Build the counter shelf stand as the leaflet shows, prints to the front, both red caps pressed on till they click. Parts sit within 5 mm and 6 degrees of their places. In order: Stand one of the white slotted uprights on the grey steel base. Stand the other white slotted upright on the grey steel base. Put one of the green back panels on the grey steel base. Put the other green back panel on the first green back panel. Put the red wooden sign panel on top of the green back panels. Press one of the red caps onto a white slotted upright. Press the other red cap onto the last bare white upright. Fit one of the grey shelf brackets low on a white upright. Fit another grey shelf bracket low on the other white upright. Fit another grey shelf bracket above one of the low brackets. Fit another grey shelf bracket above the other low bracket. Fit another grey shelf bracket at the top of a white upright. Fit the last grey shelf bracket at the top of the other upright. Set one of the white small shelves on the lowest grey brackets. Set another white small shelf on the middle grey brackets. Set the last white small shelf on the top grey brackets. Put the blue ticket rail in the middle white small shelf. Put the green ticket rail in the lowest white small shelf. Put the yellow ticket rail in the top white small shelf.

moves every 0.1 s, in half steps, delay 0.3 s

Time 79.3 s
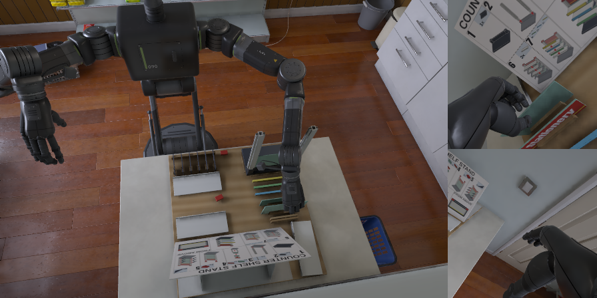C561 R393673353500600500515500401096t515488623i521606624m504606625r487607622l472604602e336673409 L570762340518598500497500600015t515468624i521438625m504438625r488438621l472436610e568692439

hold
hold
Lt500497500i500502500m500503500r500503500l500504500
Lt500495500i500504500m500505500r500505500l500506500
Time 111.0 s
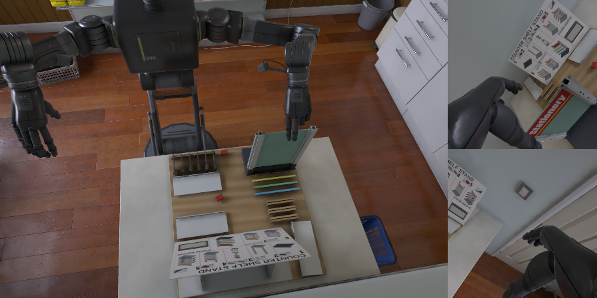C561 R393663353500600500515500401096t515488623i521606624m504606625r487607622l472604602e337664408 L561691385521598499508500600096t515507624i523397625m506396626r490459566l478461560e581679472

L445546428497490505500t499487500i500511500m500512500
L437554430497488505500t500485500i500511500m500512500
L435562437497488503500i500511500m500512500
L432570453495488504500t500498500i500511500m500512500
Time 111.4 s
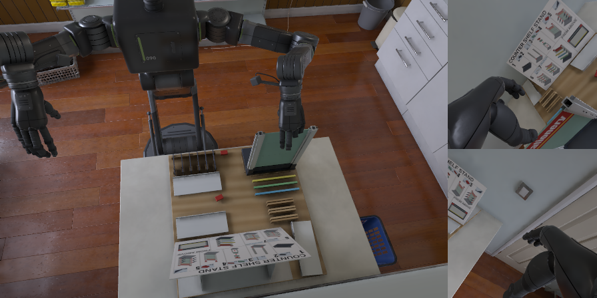C561 R393663353500600500515500401096t515488623i521606624m504606625r487607622l472604602e337664408 L554697373517599500503500600063t515490625i523413626m506411626r490459566l478461560e577683459

L432578468492488503500t500498500i500505500m500506500
L432584480492486503500t500501500
L433588488494486502500t501491498i500504499m500504498r500500499l501500499e476540472
L434590492495484504500t500499500i500503500m500503500r500501500l501500500e474540473
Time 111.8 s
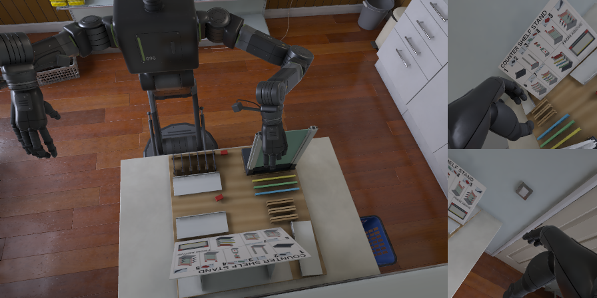C561 R393663353500600500515500401096t515488623i521606624m504606625r487607622l472604602e336664408 L540711361514599499494502600038t515479625i523427626m506426626r490459566l478461560e572689449

L437592493495482504500t500493499i500504499m500504499r500500499l500500499
L437594493497480505500t501486496i499508498m500508498r500500497l500500497
L441592492498480507500t500502500i500499500m500499500r500500501l500501500
L443594487499478511500l500500501
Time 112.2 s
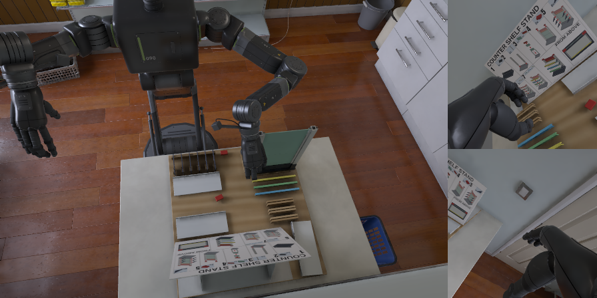C561 R393663353500600500515500401096t515488623i521606624m504606625r487607622l472604602e336664408 L527729358513599496483506598030t515475624i523430625m506430625r490460566l479461559e566698443

L446594484501476510500r500500502
L453590484501476510500e450546470
L460582486501478510500
L470570487501482508500
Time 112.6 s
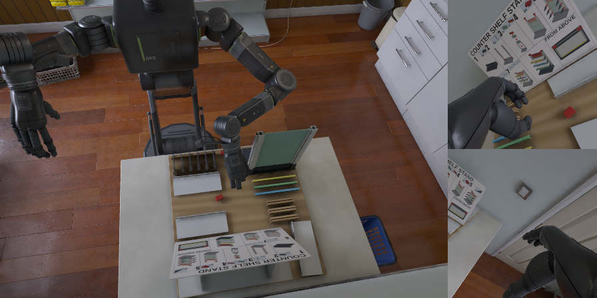C561 R393663353500600500515500401096t515488623i521606624m504606625r487607622l472604602e336664408 L515748356507600497468505595029t515475624i523430625m506430625r490460566l479461559e557709437

L478560490500488506500
L488546496499492503500
L494534500501496502500
L498518501
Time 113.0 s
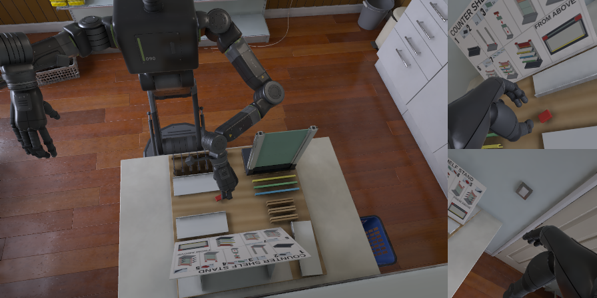C561 R393663353500600500515500401096t515488623i521606624m504606625r487607622l472604602e337665408 L507763353502600500456501590032t515477624i523430625m506430625r490460566l478461559e550715434

hold
hold
hold
hold
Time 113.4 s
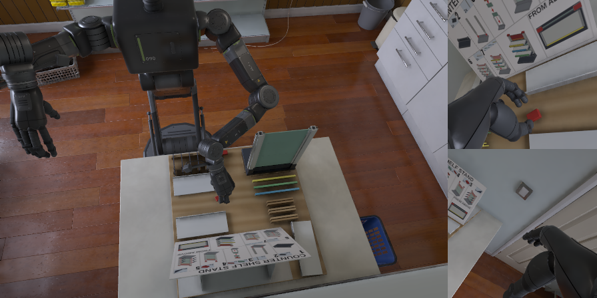C561 R393663353500600500515500401096t515488623i521606624m504606625r487607622l472604602e337664408 L506771352500600500453500588032t515477624i523430625m506430625r490460566l478461559e547719433

hold
L501496504
hold
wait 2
L503508503
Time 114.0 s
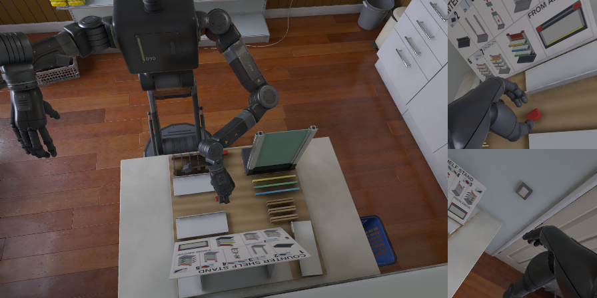C561 R393663353500600500515500401096t515488623i521606624m504606625r487607622l472604602e337664408 L506771352500600500453500588032t515477624i523430625m506430625r490460566l478461559e547719433

L503520503
L503532503500502500500
L501534502
L501530502
L499522503
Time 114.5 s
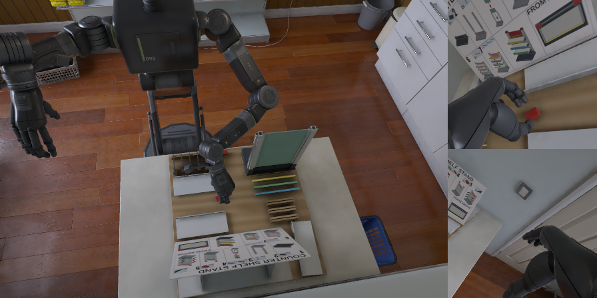C561 R393663353500600500515500401096t515488623i521606624m504606625r487607622l472604602e337664408 L506775352500600500453500588032t515477624i523430625m506430625r490460566l478461559e547721434

L501510502498500501500e500498500
L501504502
hold
hold
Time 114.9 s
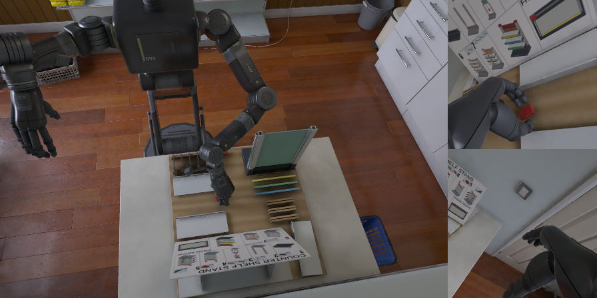C561 R393663353500600500515500401096t515488623i521606624m504606625r487607622l472604602e337664408 L506780352500600500454500589032t515477624i523430625m506430625r490460566l478461559e546722435

hold
Lt500496500i500504500m500504500
hold
Lt500496500i500504500m500504500
Lt500497500i500504500m500504500
